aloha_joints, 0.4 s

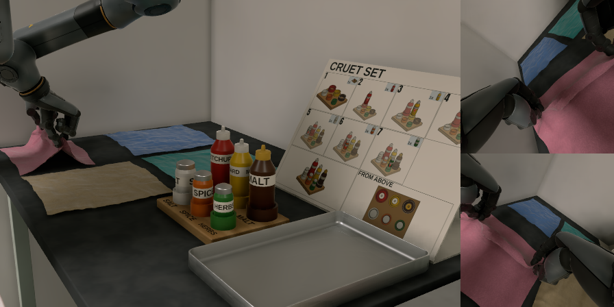R joints 79 20 -95 104 -138 87 -46, 389 81 64, 2 14 -99, 93 -35 -3, 0, tips 14 44 121, 24 53 123, 6 45 63, -14 43 56. L joints -10 27 -15 124 19 -68 -6, 480 240 64, 7 13 -99, -88 47 0, 0, tips 17 -49 120, 24 -56 124, 6 -49 121, -14 -43 56. Torso joints 708. Base. Camera -455 -861 390, 83 48 -28, 50 -87 1
[-0.170, 0.477, -0.257, 2.160, 0.336, -1.178, -0.105, 0.00, 0.017, -0.049, 0.120, 0.024, -0.056, 0.124, 0.006, -0.049, 0.121, -0.014, -0.043, 0.056, 1.387, 0.343, -1.661, 1.823, -2.416, 1.521, -0.810, 0.00, 0.014, 0.044, 0.121, 0.024, 0.053, 0.123, 0.006, 0.045, 0.063, -0.014, 0.043, 0.056, 0.708, 0.000, 0.000, 0.000]

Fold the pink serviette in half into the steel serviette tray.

[-0.159, 0.483, -0.250, 2.183, 0.346, -1.210, -0.096, 0.00, 0.020, -0.063, 0.114, 0.023, -0.042, 0.119, 0.006, -0.045, 0.119, -0.013, -0.043, 0.056, 1.403, 0.357, -1.647, 1.845, -2.396, 1.534, -0.814, 0.00, 0.019, 0.061, 0.113, 0.023, 0.035, 0.113, 0.006, 0.045, 0.063, -0.013, 0.042, 0.057, 0.708, 0.000, 0.000, 0.000]
